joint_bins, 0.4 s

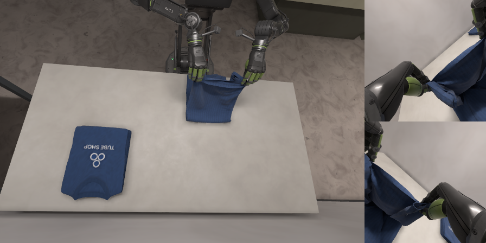R joints 101 32 -92 87 51 -55 60, 663 -95 1073, 37 7 -93, 91 16 38, 1, tips 15 35 125, 20 52 126, 4 52 128, -13 47 122, -27 49 110. L joints 75 27 -52 86 37 -72 36, 668 119 1072, 36 -6 -93, -92 17 -37, 1, tips 15 -38 126, 21 -54 127, 4 -53 127, -13 -47 122, -27 -49 110. Torso joints 384. Base. Camera 1089 -244 1740, -31 10 -95, 1 100 10

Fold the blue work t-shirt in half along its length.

128 128 128 129 128 128 128 0 128 128 128 128 128 128 128 128 128 128 128 128 128 128 128 128 128 128 129 128 127 128 0 128 128 128 128 128 128 128 128 128 128 128 128 128 128 128 128 128 128 128
